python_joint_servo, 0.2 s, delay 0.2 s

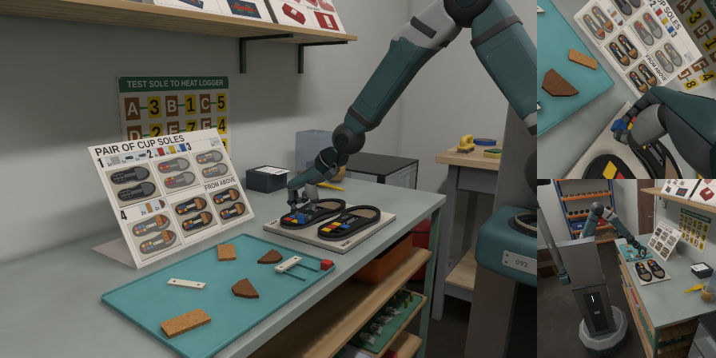R joints 87 25 121 -4 -8, 100 -518 75, -8 -2 -100, 17 -99 1, 7, tips 15 31 124, 15 62 125, 7 45 64. Torso joints 630. Base. Camera 889 53 422, -73 -64 -25, -66 75 0
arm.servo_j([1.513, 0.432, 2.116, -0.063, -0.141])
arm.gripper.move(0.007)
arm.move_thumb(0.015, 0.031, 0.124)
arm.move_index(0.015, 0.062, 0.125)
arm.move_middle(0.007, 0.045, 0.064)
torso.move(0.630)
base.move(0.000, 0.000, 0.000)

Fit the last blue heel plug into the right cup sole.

arm.servo_j([1.655, 0.326, 2.341, -0.181, -0.144])
arm.gripper.move(0.000)
arm.move_thumb(0.016, 0.042, 0.121)
arm.move_index(0.017, 0.051, 0.122)
arm.move_middle(0.007, 0.045, 0.063)
